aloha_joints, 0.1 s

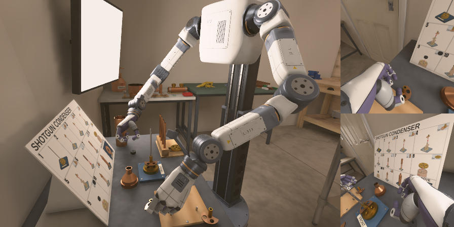R joints 30 25 -62 70 68 -11 34, 566 -9 90, -2 77 -64, 100 2 0, 11, tips 17 29 106, 18 65 107, 6 44 74, -10 40 66, -21 39 59. L joints 24 38 -45 66 34 -25 72, 612 304 45, 21 -50 -84, -84 -53 11, 12, tips 17 -28 106, 18 -66 108, 7 -43 74, -10 -40 66, -21 -39 60. Torso joints 860. Base. Camera 815 694 464, -51 -80 -31, -85 53 3
[0.417, 0.662, -0.788, 1.145, 0.587, -0.432, 1.256, 0.13, 0.017, -0.028, 0.106, 0.018, -0.066, 0.108, 0.007, -0.043, 0.074, -0.010, -0.040, 0.066, -0.021, -0.039, 0.060, 0.520, 0.438, -1.087, 1.228, 1.184, -0.199, 0.587, 0.11, 0.017, 0.029, 0.106, 0.018, 0.065, 0.107, 0.006, 0.044, 0.074, -0.010, 0.040, 0.066, -0.021, 0.039, 0.059, 0.860, 0.000, 0.000, 0.000]

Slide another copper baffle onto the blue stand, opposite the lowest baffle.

[0.421, 0.634, -0.787, 1.117, 0.569, -0.425, 1.256, 0.13, 0.017, -0.027, 0.107, 0.018, -0.066, 0.108, 0.007, -0.043, 0.073, -0.010, -0.040, 0.066, -0.021, -0.039, 0.060, 0.521, 0.439, -1.088, 1.227, 1.188, -0.198, 0.585, 0.11, 0.017, 0.029, 0.106, 0.018, 0.065, 0.107, 0.006, 0.044, 0.074, -0.010, 0.040, 0.067, -0.021, 0.038, 0.059, 0.860, 0.000, 0.000, 0.000]
